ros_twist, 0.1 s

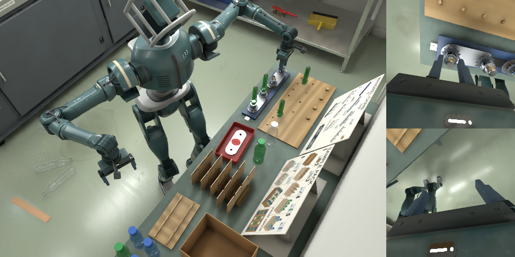R 356 -420 199, 0 0 -100, 0 -100 0, 110. L 204 608 85, -1 0 -100, 34 -94 0, 34. Base. Camera 1089 -481 1350, -52 29 -80, 56 83 -6

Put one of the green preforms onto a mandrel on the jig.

right_twist: {linear: {x: 0.000, y: 0.000, z: 0.000}, angular: {x: 0.00, y: 0.00, z: 0.00}}
right_gripper: {position: 0.110}
left_twist: {linear: {x: 0.005, y: -0.008, z: 0.016}, angular: {x: 0.00, y: 0.00, z: 0.00}}
left_gripper: {position: 0.034}
cmd_vel: {linear: {x: 0.000, y: 0.000}, angular: {z: 0.00}}
